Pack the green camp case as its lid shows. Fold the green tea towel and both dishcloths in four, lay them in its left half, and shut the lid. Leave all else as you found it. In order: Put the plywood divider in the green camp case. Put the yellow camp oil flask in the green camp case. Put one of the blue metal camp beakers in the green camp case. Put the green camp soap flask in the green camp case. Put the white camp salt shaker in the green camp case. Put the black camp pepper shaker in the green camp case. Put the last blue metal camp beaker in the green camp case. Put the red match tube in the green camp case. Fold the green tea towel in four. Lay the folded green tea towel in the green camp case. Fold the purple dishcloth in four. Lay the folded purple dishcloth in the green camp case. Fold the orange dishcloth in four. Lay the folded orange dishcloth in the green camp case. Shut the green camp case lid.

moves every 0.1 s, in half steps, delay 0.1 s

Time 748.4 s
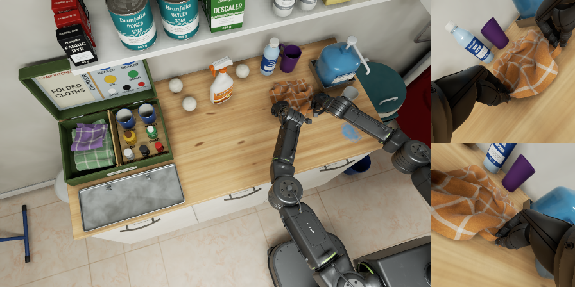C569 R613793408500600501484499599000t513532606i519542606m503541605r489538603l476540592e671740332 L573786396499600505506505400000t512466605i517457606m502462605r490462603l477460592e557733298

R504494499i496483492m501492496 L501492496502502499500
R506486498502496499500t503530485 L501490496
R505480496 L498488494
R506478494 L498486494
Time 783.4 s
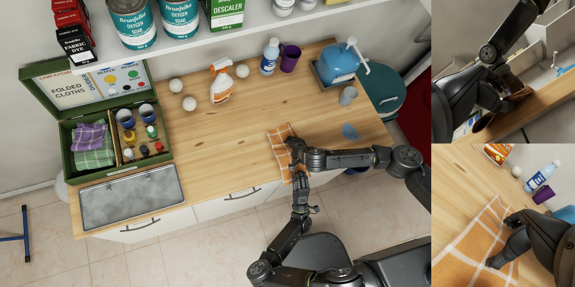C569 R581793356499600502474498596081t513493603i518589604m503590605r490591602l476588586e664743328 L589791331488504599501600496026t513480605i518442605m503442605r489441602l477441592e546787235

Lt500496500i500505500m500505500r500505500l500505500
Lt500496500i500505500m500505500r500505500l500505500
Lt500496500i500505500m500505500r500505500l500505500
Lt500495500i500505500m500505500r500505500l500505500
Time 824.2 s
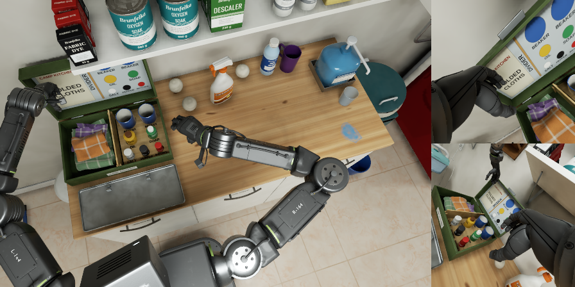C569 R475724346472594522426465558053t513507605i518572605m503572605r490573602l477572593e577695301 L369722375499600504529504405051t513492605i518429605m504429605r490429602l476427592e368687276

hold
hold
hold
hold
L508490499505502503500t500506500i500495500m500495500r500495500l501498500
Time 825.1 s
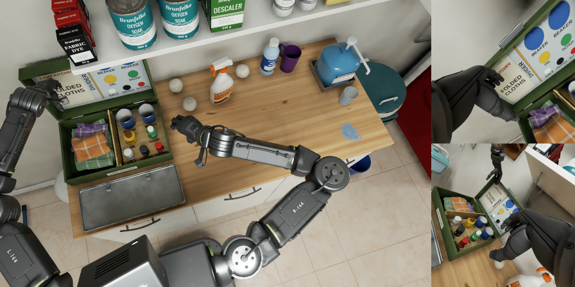C569 R475723346472594522426465558053t513507605i518572605m503572605r490573602l477572593e577693301 L372719377497599512526512404077t512505604i518415605m504416605r490415603l477418589e367685275

L541464522530510507500t500504499r500496500
L540466527527510506500
L536468532523510505500
L532474540518508503500
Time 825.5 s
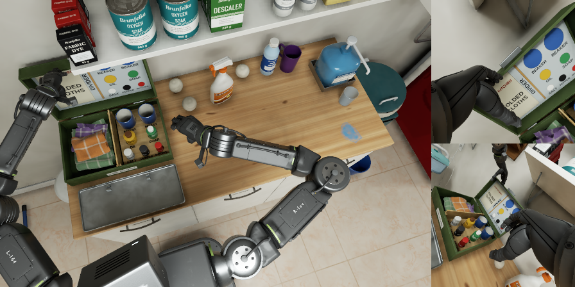C569 R475723346472594522426465558053t513507605i518572605m503572605r490573602l477572593e577693301 L379713383494596529520529406081t512510603i518411604m503410605r489410602l477413586e366684275

L526478546513506502500
L523484549511504501500
L517488551509504501500
L510496549
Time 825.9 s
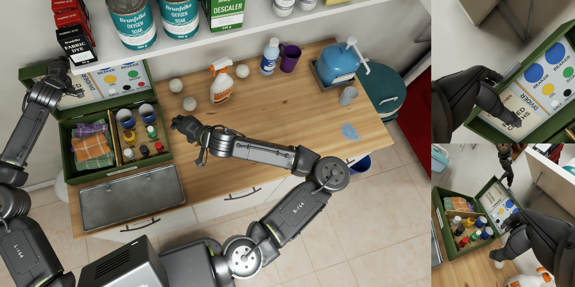C569 R475723346472594522426465558053t513507605i518572605m503572605r490573602l477572593e577693301 L384709392494593536516537408081t512511603i518411604m504410605r489410602l477413586e372685280

L502502546504502501500
L497504535
L495506523
L495502510
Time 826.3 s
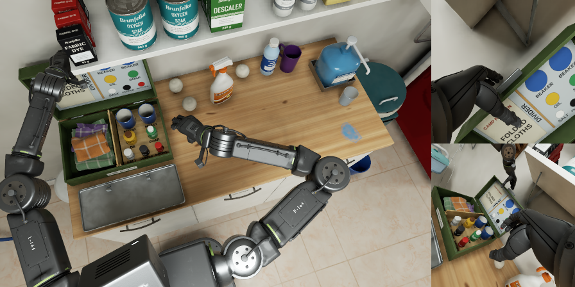C569 R475723346472594522426465558053t513507605i518572605m503572605r490573602l477572593e577693301 L384709400494592538515538409081t512511603i518411604m504410605r489410602l477413586e382687287

hold
L499498496
hold
hold
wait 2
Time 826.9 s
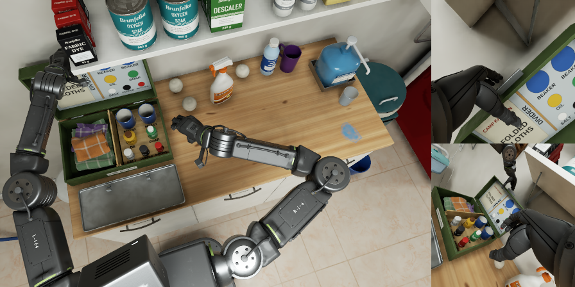C569 R475723346472594522426465558053t513507605i518572605m503572605r490573602l477572593e577693301 L384710402494592538515539409081t512511603i518411604m504410605r489410602l477413586e386687289

L499498492
hold
hold
hold
hold
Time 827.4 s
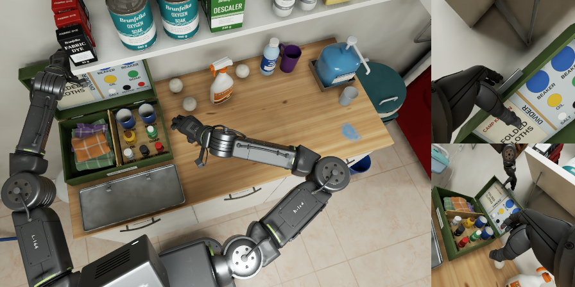C569 R475723346472594522426465558053t513507605i518572605m503572605r490573602l477572593e577693301 L384710401494592538515539409081t512511603i518411604m504410605r489410602l477413586e385687288

hold
L499502496
L499508496
L497512499501500502500
L497512499
L499512498
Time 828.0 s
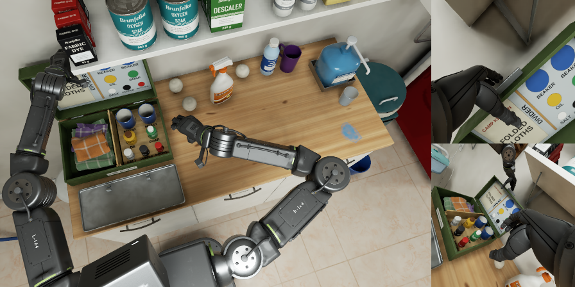C569 R475723346472594522426465558053t513507605i518572605m503572605r490573602l477572593e577693301 L384711402494592538515539409081t512511603i518411604m504410605r489410602l477413586e386688288

L501512496
L500514494
L499512492
L501508489497500499500
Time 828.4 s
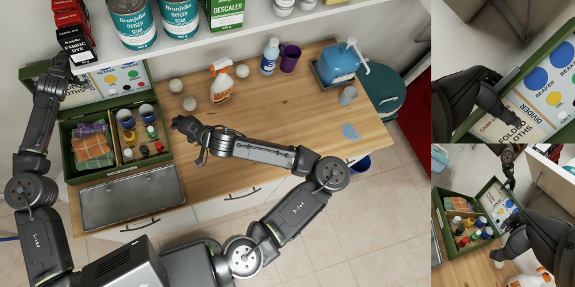C569 R475723346472594522426465558053t513507605i518572605m503572605r490573602l477572593e577693301 L384713402493592538514539409081t512511603i518411604m504410605r489410602l477413586e386689289

L501504485
L503500484496500499500
L503498482494500500500i500504502
L503496482491500499500i500506502
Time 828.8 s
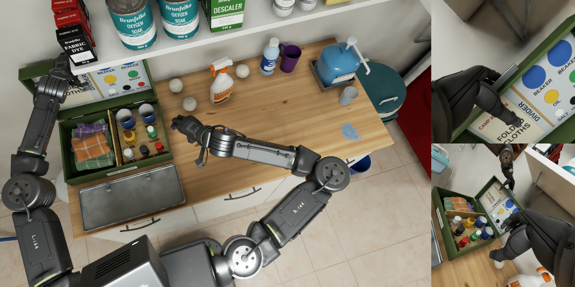C569 R475723346472594522426465558053t513507605i518572605m503572605r490573602l477572593e577693301 L384714401494592538515538409081t512511603i518407603m504410605r489410602l477413586e384689288

L503494482491500499500
L505494482491500499500i500507502
L505494482493500498500i500506502
L505494482493500498500
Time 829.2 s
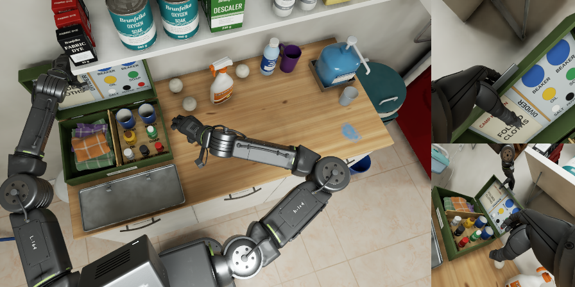C569 R475723346472594522426465558053t513507605i518572605m503572605r490573602l477572593e577693301 L385713398494594533515534407081t512511603i518410603m504410605r489410602l477413586e383688287

L503496482493500498500
L503496482491500499500
L503496484491500499500
L503494484491500499500e506490500
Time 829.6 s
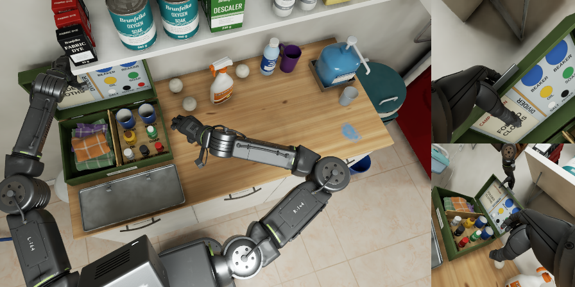C569 R475723346472594522426465558053t513507605i518572605m503572605r490573602l477572593e577693301 L385712396495595529515530406081t512510603i517411604m504410605r489410602l477413586e382687287

L503494484e502488499
L503494482493500498500i501504501
L503494482493500498500i501504501
L503494482491500499500i501504501
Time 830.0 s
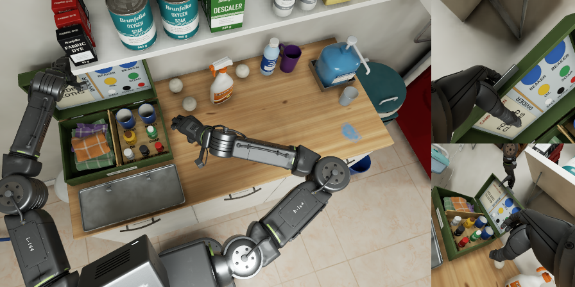C569 R475723346472594522426465558053t513507605i518572605m503572605r490573602l477572593e577693301 L386711394496597525516526405081t512510603i518412604m504410605r489410602l477413586e382685286

L505496484492502501500i500504501
L505496484494502500500i500505501
L505496482494500500500i500505501
L503494482495500497500i500505501
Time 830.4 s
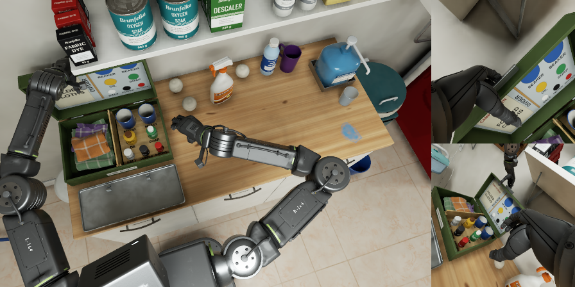C569 R475723346472594522426465558053t513507605i518572605m503572605r490573602l477572593e577693301 L387711392496598521515521403081t512510603i518415605m504410605r489410602l477413586e381684286

L503494482493500498500i499506502
L503494482i499506502
L503496482494500500500i499504501
L503496482
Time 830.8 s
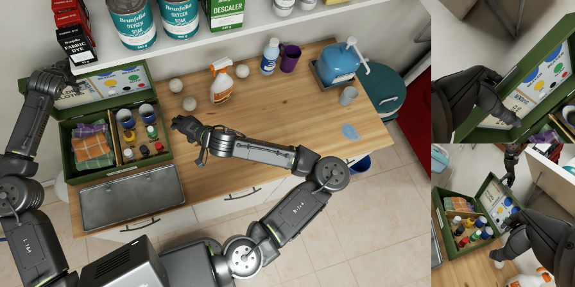C569 R475723346472594522426465558053t513507605i518572605m503572605r490573602l477572593e577693301 L388710389497598517515518403081t512510603i517420607m504410605r489410602l477413586e380683285

L501496485494500500500i500501500
L500498487496500499500i500499500
L501498491
Li500499499
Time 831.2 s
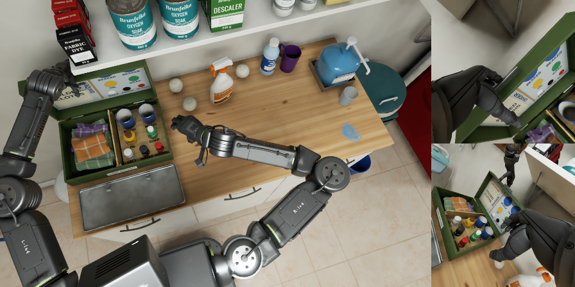C569 R475723346472594522426465558053t513507605i518572605m503572605r490573602l477572593e577693301 L388710387497599514515514402081t513510603i517421607m504410605r489410602l477413586e380682284

Li500499499
hold
Li500494499
Li500493499
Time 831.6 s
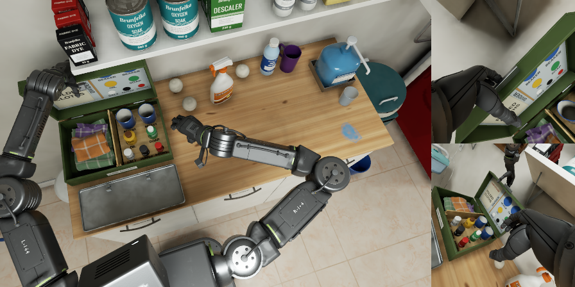C569 R475723346472594522426465558053t513507605i518572605m503572605r490573602l477572593e577693301 L388709387497599514515514402081t513510603i517419606m504410605r489410602l477413586e380682284

Li500494499
hold
Li500499500
hold
L499498496t500490501i500505501m500505500r500505500l500504502
L497498499499500498500
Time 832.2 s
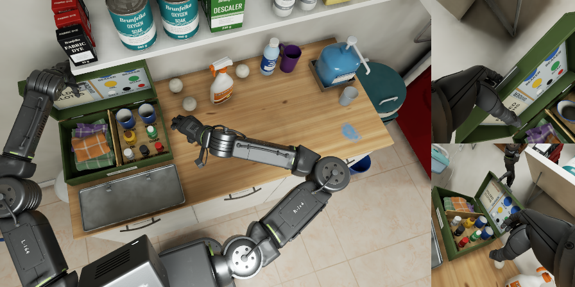C569 R475723346472594522426465558053t513507605i518572605m503572605r490573602l477572593e577693301 L388710387497599514515514402081t512510603i517412605m504410605r489410602l477413586e380682284

L498498501t500491501i500504500m500505500l500504502
L499498503t500493500i500496499m500505500r500504500l500505502
L496498501t500494500m500505500r500504500l500505502
L498498501t500494500m500505500r500504500l500506502
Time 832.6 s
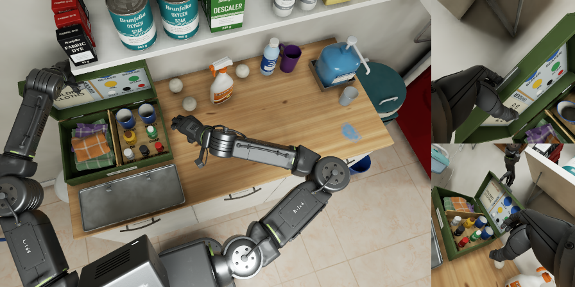C569 R475723346472594522426465558053t513507605i518572605m503572605r490573602l477572593e577693301 L388709388498599513515514402069t513499604i517419607m504416605r490415603l477421590e381682285

L498498501t500493500m500505500r500504500l500505501
L499498503t500493500m500505500r500504500l499503500
L497496503m500505500r500504500l499501499
Lt500495500m500505500r500504500l499498499
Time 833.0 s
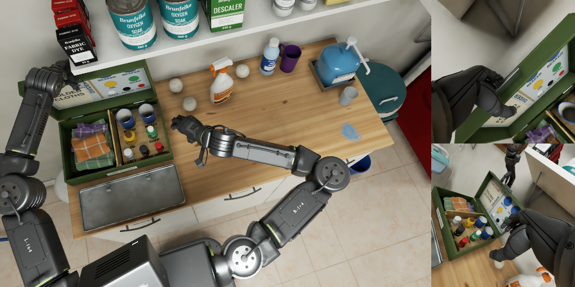C569 R475723346472594522426465558053t513507605i518572605m503572605r490573602l477572593e577693301 L388709389498599513515514402061t513491604i517413605m504422605r490421602l478431593e382682286

L498496501m500505500r500504500l499498498
L498498501t500497500m500505500r500504500
L498498501t500497500m500505500r500504500l500496499
L496498501m500505500r500504500l500494499
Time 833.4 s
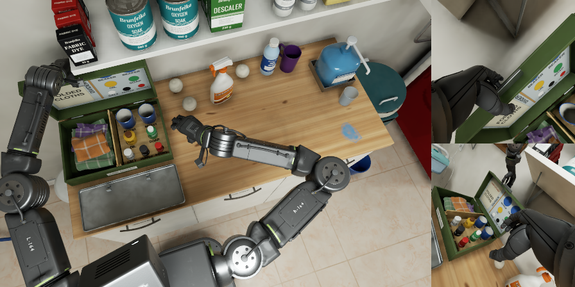C569 R475723346472594522426465558053t513507605i518572605m503572605r490573602l477572593e577693301 L388709390498599513515513402053t513487604i517413605m504428605r490426602l477431592e384682287

L496496501t500498500m500505500r500505500
L498496501t500498500m500505500r500505500
L498498501t500498500m500505500r500505500l500499500
L498498501t500498500m500505500r500505500
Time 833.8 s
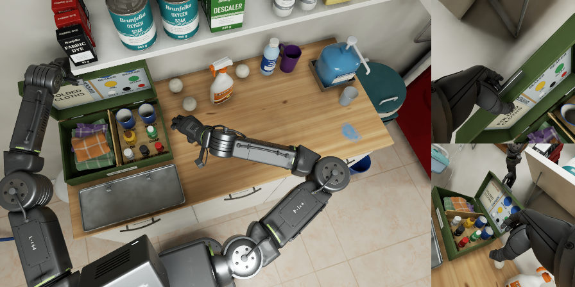C569 R475723346472594522426465558053t513507605i518572605m503572605r490573602l477572593e577693301 L387709391498599513515513402048t513484604i517413605m504435605r490431602l477425592e386682288

L498498501t500498500m500505500r500505500
L498496501t500498500m500505500r500505500
L498496501t500498500m500505500r500506500
L498496501t500498500m500505500r500506500
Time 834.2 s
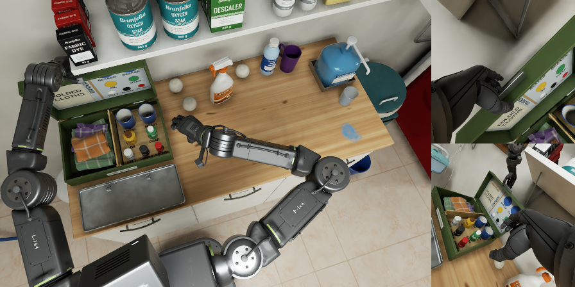C569 R475723346472594522426465558053t513507605i518572605m503572605r490573602l477572593e577693301 L387708392498599513515513402042t513482604i517413605m504441605r490437603l477425592e389682289

L498498501500498500500t500498500m500505500r500506500
L498498501t500498500m500505500r500506500
Lt500498500m500505500r500506500
L499498496500500500500t500498500m500505500r500506500
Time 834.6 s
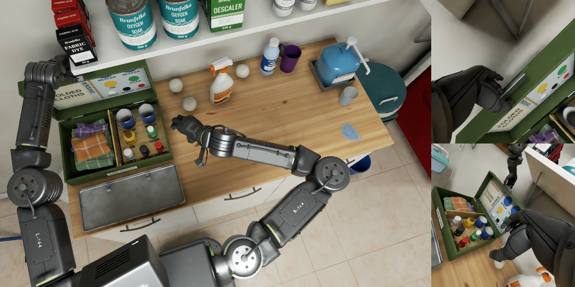C569 R475723346472594522426465558053t513507605i518572605m503572605r490573602l477572593e577693301 L387708393498599513516513402037t513480604i517413605m504447605r490445603l477425592e392682290

Lt500497500m500505500r500506500
Lt500497500m500505500r500506500
Lt500497500m500501500r500506499
Lt500497500r500506499
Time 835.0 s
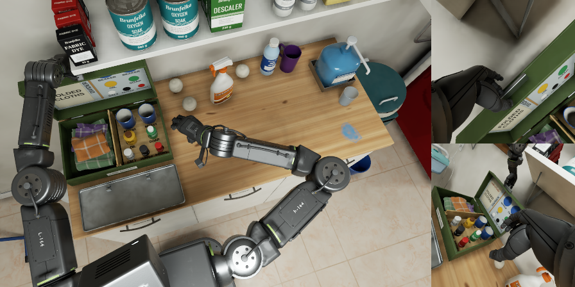C569 R475723346472594522426465558053t513507605i518572605m503572605r490573602l477572593e577693301 L387708393498599513516513402032t513477604i517413605m504452606r490452603l477425592e394682291

hold
Lt500498500r499500500
Lt500497500r500499500
Lt500497500
Lt500497500
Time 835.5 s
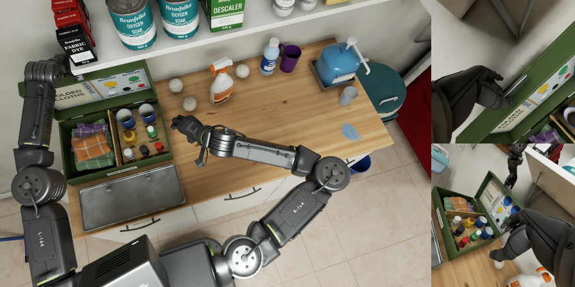C569 R475723346472594522426465558053t513507605i518572605m503572605r490573602l477572593e577693301 L387708393498599513516513402027t513472604i517413605m504452605r490456602l476425592e394682291

Lt500497500
L498500492t500499499i500501500m500501499r500486500
Lt500495498i500503501m500502499r500483500
L499500490t501491497i500505502m500503499
L500498487502502499500t501491497m500504499
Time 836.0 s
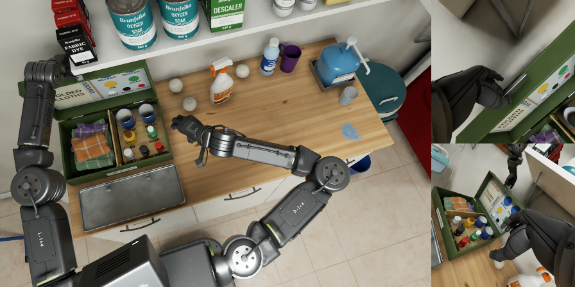C569 R475723346472594522426465558053t513507605i518572605m503572605r490573602l477572593e577693301 L386708393498599513516513402024t513470604i517415606m504453605r490442602l477425592e394682291

L500498487i500504501m500504498
L501498485504500501500t500494498m500506498r500501500
L503498482506500500500t500495498m500506497
L503500478507500502500
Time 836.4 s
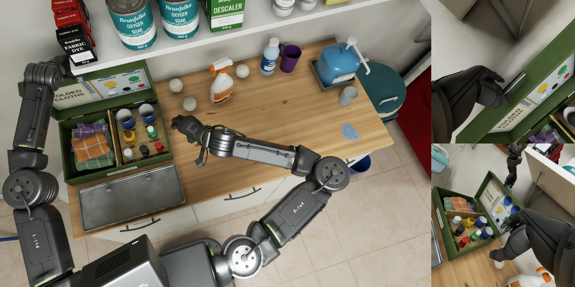C569 R475723346472594522426465558053t513507605i518572605m503572605r490573602l477572593e577693301 L387708392498599515516515402019t513467603i517420607m503452606r490439602l477425592e389682289

L504500473509500501500
L506500468509500501500r500499500
L507502464511500501500e447496467
L508502461513500500500
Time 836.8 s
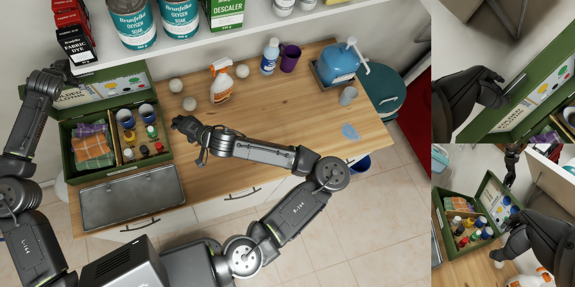C569 R475723346472594522426465558053t513507605i518572605m503572605r490573602l477572593e577693301 L388708389496598520515520403019t513468603i517420607m503452605r490439602l477425592e379682284

L509504457515500501500r500501500
L510506455515500501500
L512508452518500503500m501506497
L512510452518500503500r500499500
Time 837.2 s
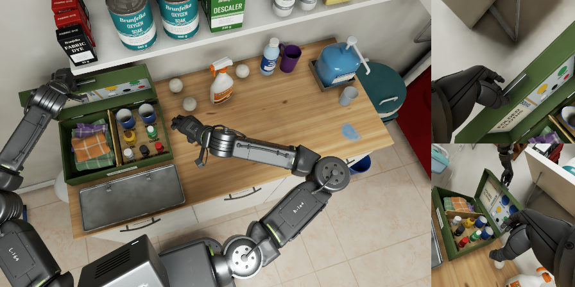C569 R475723346472594522426465558053t513507605i518572605m503572605r490573602l477572593e577693301 L390709382495596529515529406019t513468603i517420607m503452605r490440602l477425592e370682277

L513512449518500503500t499495498
L513512449518500503500
L513514449520500502500r500501500
L513516451520500502500
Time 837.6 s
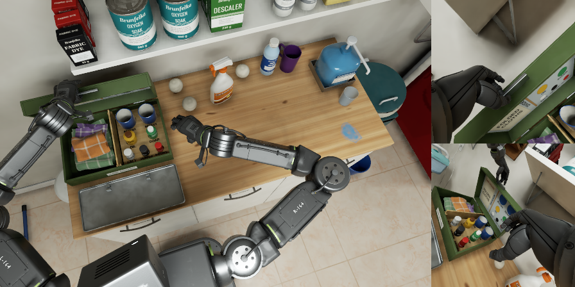C569 R475723346472594522426465558053t513507605i518572605m503572605r490573602l477572593e577693301 L392712374493592540514540410020t513468603i517420607m504452605r490439602l477425592e362684270

L513516451520502502500e470518466
L513518451518502503500r500499500
L513520451518500503500
L513522451520500502500t500494498
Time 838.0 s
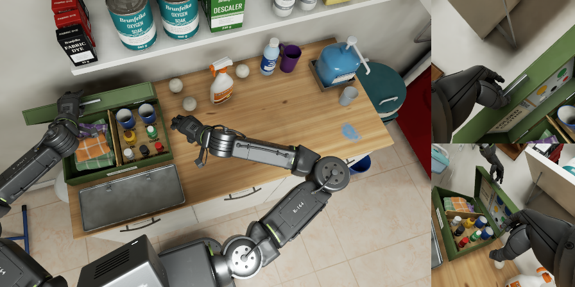C569 R475723346472594522426465558053t513507605i518572605m503572605r490573602l477572593e577693301 L394715367492586551513551415020t513468603i517420607m504452605r490439602l477425592e356688264

L513520456520500502500r500501500
L512520458518500503500
L511520463516500503500m500506497
L510520465513500502500r500499500
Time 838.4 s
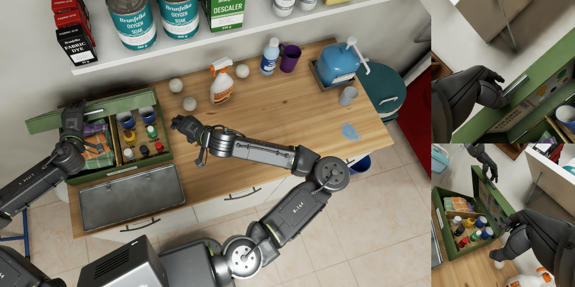C569 R475723346472594522426465558053t513507605i518572605m503572605r490573602l477572593e577693301 L396719360490579560512561422020t513469603i517420607m504452605r490440602l477425592e352694259

L510516472513500500500
L507512477511500501500
L505506484r500501500
hold
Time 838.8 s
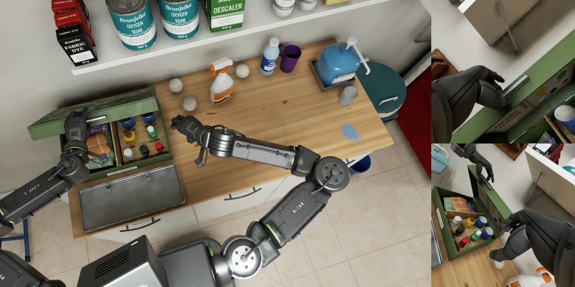C569 R475723346472594522426465558053t513507605i518572605m503572605r490573602l477572593e577693301 L398721355490575566512567426020t513469603i517420607m504453605r490439602l477425592e351699256

hold
Lt501494498r500499500
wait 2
Lm500506497
L503498495r500501500
L504500492503500501500
L507506489504498501500
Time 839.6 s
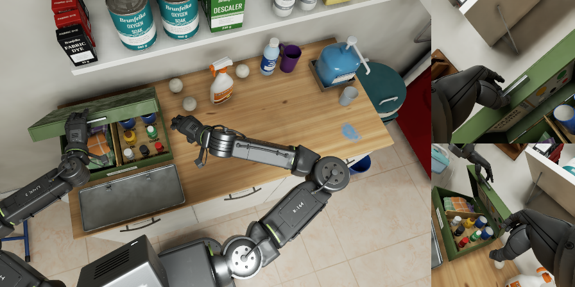C569 R475723346472594522426465558053t513507605i518572605m503572605r490573602l477572593e577693301 L398722355490574566512567427020t513469603i517420607m504453605r490439602l477425592e350699256

L507510483509498501500
L509516476511498503500r500499500
L510520472513498502500e501520496
L510526467516496503500
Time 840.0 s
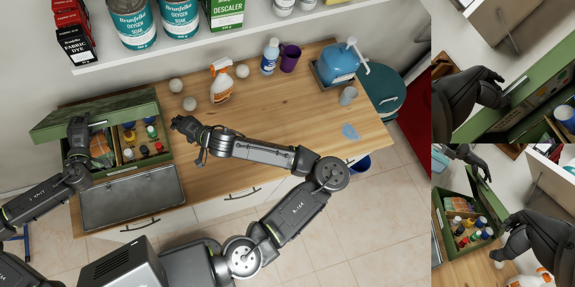C569 R475723346473594522426465558053t513507605i518572605m503572605r490573602l477572593e577693301 L399724352488571570512571430020t512469603i517420607m503453605r490439602l477425592e350702255

L512530465518496503500r500501500
L513534464518496503500
L513534464518496503500m500506497
L513536464518496505500r500499500
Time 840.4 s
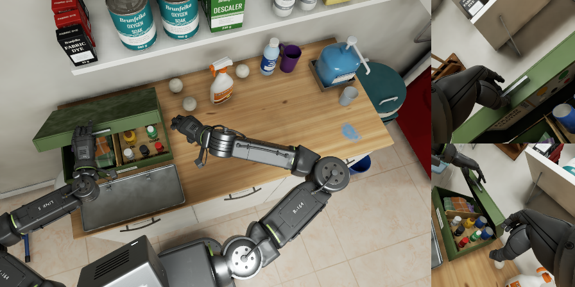C569 R475723346472594522426465558053t513507605i518572605m503572605r490573602l477572593e577693301 L400729347485563576512578438020t512469603i517420607m503453605r490440602l477425592e350707253

L514536466518496503500t502494498
L512538467516496503500e508548491
L513538468516496503500r500501500e511556488
L511540469514496504500e513562483
